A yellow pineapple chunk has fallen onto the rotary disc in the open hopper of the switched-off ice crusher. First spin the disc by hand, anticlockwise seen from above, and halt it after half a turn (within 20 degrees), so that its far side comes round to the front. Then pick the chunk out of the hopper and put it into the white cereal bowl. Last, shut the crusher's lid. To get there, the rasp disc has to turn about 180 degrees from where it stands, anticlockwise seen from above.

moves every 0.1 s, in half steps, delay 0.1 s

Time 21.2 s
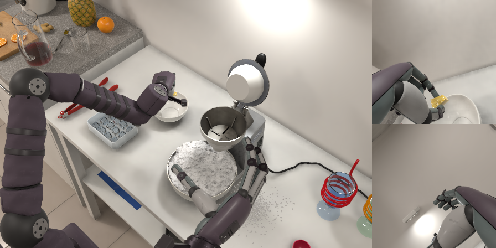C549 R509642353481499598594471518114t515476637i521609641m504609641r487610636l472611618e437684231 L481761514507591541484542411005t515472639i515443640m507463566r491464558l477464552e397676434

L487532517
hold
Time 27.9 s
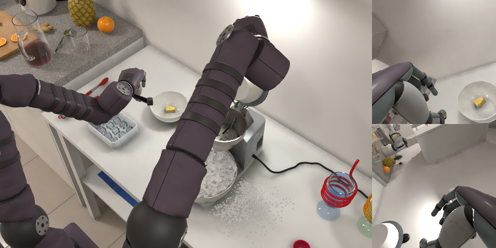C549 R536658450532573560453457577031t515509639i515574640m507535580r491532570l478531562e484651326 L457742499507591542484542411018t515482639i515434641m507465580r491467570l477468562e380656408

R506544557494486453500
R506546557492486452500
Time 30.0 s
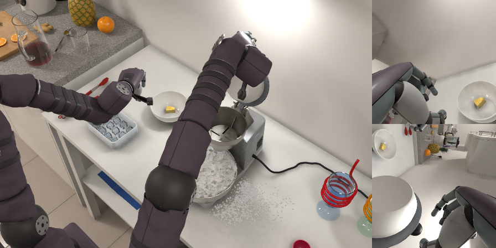C549 R547687479559551562427500568031t515509639i515574640m507535580r491532570l478531562e489665350 L457742499507591542484542411018t515482639i515434641m507465580r491467570l477468562e380656408

R500496494
hold
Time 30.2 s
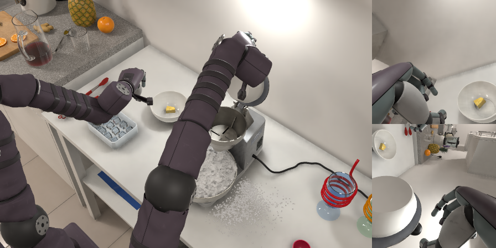C549 R547686479559551563427500569031t515509639i515574640m507535580r491532570l478531562e489664350 L457742499507591542484542411018t515482639i515434641m507465580r491467570l477468562e380656408

hold
hold
R507512504
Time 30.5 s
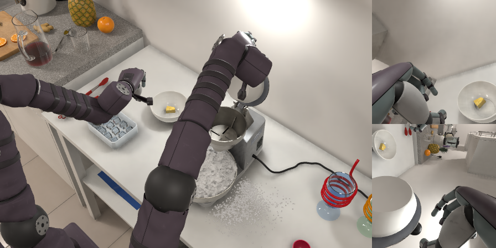C549 R547686479559551563427500568031t515509639i515574640m507535580r491532570l478531562e489665350 L457742499507591542484542411018t515482639i515434641m507465580r491467570l477468562e380656408

R514524512
R520536520
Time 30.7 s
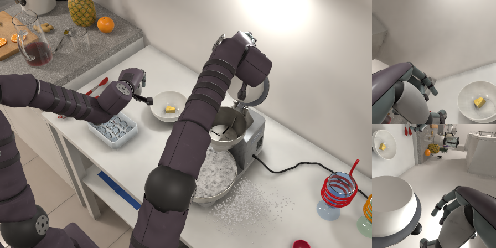C549 R548687479559552562427500569031t515509639i515574640m507535580r491532570l478531562e490666351 L457742499507591542484542411018t515482639i515434641m507465580r491467570l477468562e380656408

R521540522
R522540520
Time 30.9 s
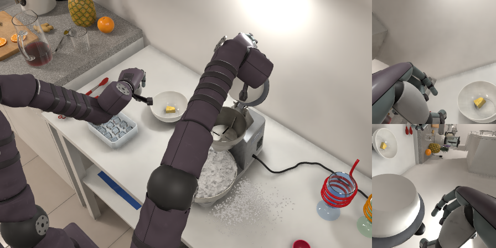C549 R549690481559552562427500568031t515509639i515574640m507535580r491532570l478531562e491668353 L457742499507591542484542411018t515482639i515434641m507465580r491467570l477468562e380656408

R520536518
R514524512
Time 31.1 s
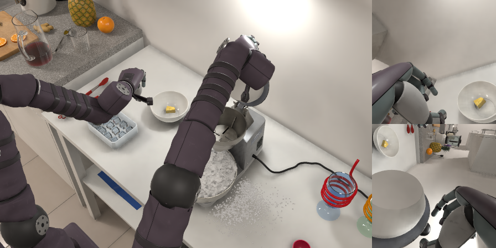C549 R551693483559552562427500569031t515509639i515574640m507535580r491532570l478531562e493670355 L457742499507591542484542411018t515482639i515434641m507465580r491467570l477468562e380656408

R509514504
hold
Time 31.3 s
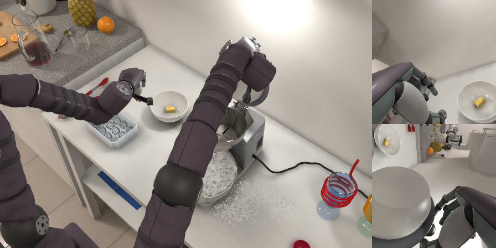C549 R552696484559552562427500569031t515509639i515574640m507535580r491532570l478531562e493671356 L457742499507591542484542411018t515482639i515434641m507465580r491467570l477468562e380656408

hold
hold
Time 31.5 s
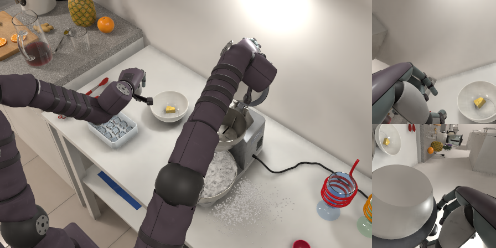C549 R552696485559551562427500568031t515509639i515574640m507535580r491532570l478531562e493671356 L457742499507591542484542411018t515482639i515434641m507465580r491467570l477468562e380656408

Rt500504500i500495500
hold
Ri500495500
